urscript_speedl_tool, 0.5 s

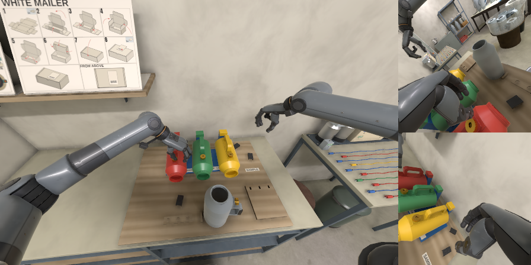R 297 389 484, -1 100 0, -50 0 87, 32, tips 17 23 124, 26 71 124, 6 71 125, -13 40 67. L -89 501 391, 1 100 1, -100 0 9, 28, tips 17 -24 124, 26 -69 125, 6 -70 125, -13 -40 67. Base. Head -5 41. Camera 723, 0 66 75, 100 0 0

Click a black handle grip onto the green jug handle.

speedl(in_tool([0.000, 0.000, 0.000, 0.00, 0.00, 0.00]), a=5) # right
rq_move(171) # right
set_thumb([0.000, 0.000, 0.000]) # right
set_index([0.000, 0.000, 0.000]) # right
set_middle([0.000, 0.000, 0.000]) # right
set_ring([0.000, 0.000, 0.000]) # right
speedl(in_tool([0.155, -0.002, 0.139, -0.02, 0.01, 0.06]), a=5) # left
rq_move(147) # left
set_thumb([0.000, 0.000, 0.000]) # left
set_index([0.000, -0.003, 0.000]) # left
set_middle([0.000, -0.002, 0.000]) # left
set_ring([0.000, 0.000, 0.000]) # left
set_base([0.000, 0.000, 0.000])
set_head([0.00, 0.00])
